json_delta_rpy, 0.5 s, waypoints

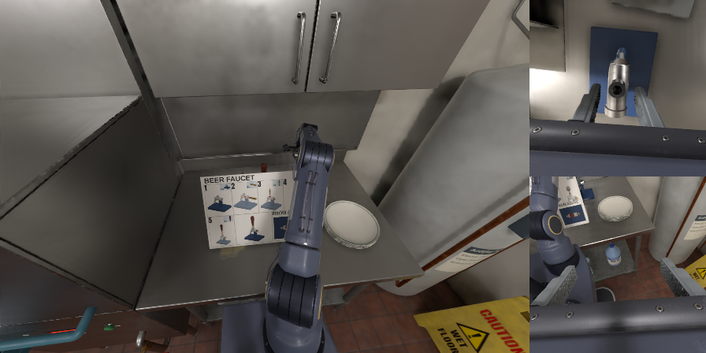R 280 -170 424, 17 81 -56, 98 -20 0, 110. L 209 753 113, -15 -6 -99, -1 100 -6, 44. Base. Head 84 42. Camera -21 85 706, 8 74 -67, 99 -10 0

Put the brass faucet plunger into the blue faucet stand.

{"right": {"position": {"x": 0.2, "y": -0.1, "z": 0.2}, "rotation": {"roll": 0.1, "pitch": 0.0, "yaw": 0.0}}, "left": {"position": {"x": -14.6, "y": 0.6, "z": 40.7}, "rotation": {"roll": 0.3, "pitch": 0.5, "yaw": -0.5}, "grip": 0.25}}
